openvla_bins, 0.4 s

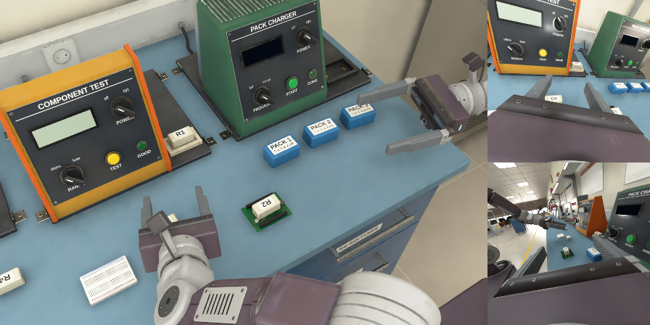R 241 -72 877, -96 26 -12, -28 -78 57, 110. L -117 64 819, -20 -45 87, 97 -20 12, 76. Camera 793, 0 -62 -78

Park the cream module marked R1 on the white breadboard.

128 128 128 128 128 128 255 141 83 183 98 115 96 151
